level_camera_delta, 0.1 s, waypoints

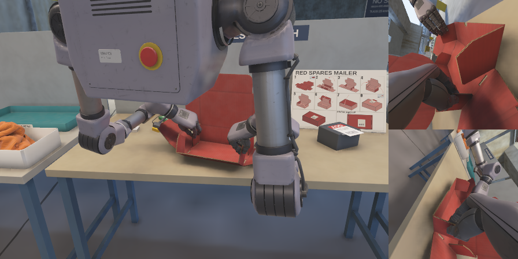R 152 443 901, 21 87 45, -89 -2 46, 0, tips 15 38 125, 21 51 126, 5 53 124, -11 52 122, -29 50 110. L -24 463 1113, 24 83 50, -92 3 40, 0, tips 14 -41 124, 21 -53 126, 5 -54 125, -10 -34 113, -29 -49 110. Base. Camera 520, -1 37 93, 100 4 0

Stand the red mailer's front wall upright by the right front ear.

R505500510500500500501t503521492i499487495m500496498r500495498l500499500 L499512501496500503501t504478490i499513495m500507497r499487508l499499500 B500500500
